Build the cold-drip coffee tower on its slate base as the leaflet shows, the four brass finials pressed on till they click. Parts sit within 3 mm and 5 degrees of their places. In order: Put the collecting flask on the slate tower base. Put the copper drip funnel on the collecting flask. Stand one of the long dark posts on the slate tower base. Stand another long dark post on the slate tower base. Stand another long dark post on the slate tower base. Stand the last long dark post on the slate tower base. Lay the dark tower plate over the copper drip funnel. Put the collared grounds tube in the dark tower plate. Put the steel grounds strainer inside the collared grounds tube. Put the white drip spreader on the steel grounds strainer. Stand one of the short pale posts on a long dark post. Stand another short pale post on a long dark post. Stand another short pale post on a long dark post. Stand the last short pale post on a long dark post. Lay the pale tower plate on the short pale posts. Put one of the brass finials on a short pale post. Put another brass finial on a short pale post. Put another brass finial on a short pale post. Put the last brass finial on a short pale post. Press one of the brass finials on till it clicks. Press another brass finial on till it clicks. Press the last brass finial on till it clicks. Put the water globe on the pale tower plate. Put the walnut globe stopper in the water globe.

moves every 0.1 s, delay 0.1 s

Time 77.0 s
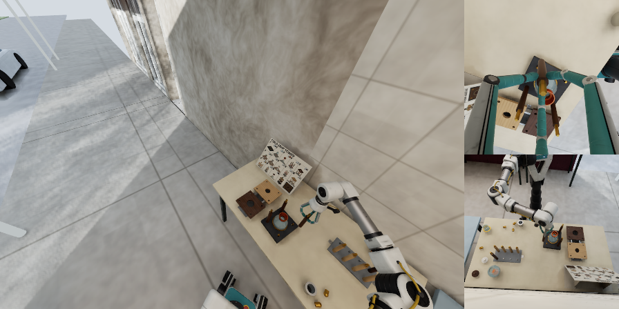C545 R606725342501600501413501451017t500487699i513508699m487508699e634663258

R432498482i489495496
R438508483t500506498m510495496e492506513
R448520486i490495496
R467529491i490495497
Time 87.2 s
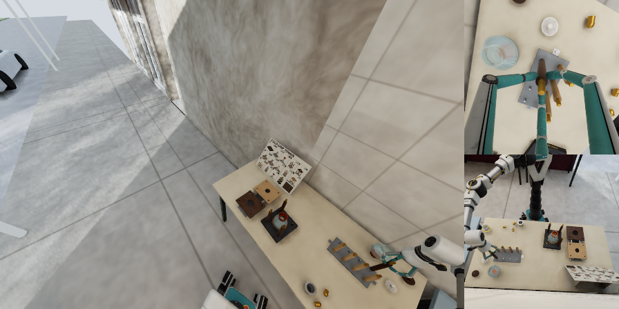C545 R701739292501600500413501450017t500485699i513507699m488508699e644665222

R455487551
R453492553e495499532
R452494553t500510497i486492495m515491494e494498534
R450495551
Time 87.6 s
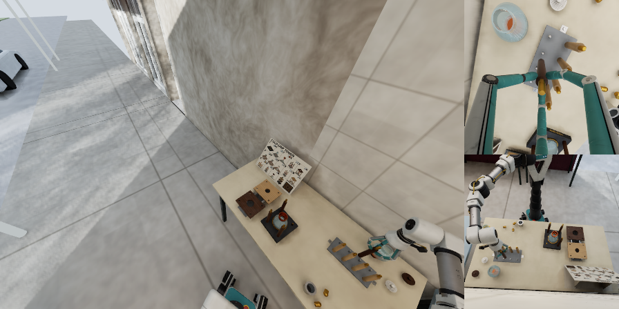C545 R686735309501600500413501450017t500485699i513507699m488508699e643664231

R448495549
R446495546i487493495m514491494
R443494543
R441495540t500509497
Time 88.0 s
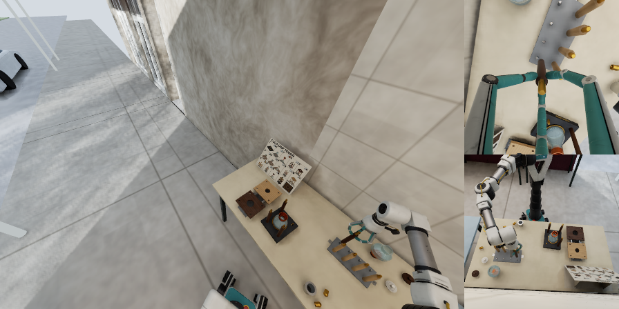C545 R669734326501600499413501450017t500485699i513507699m488508699e640663242

R438495536
R436495532
R434495528
R433495525t500510497i486492495
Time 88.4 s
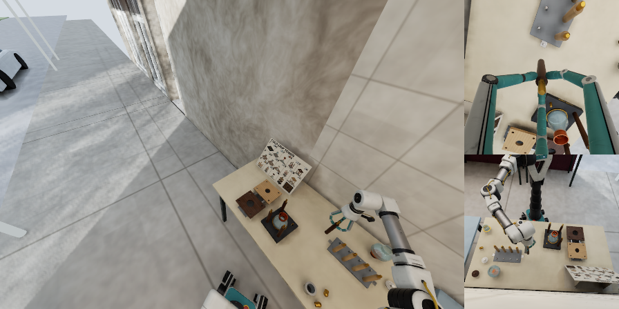C545 R648733338501600500413501450017t500485699i513507699m488507699e637664250

R432495522
R431495521
R431496520
R432497519
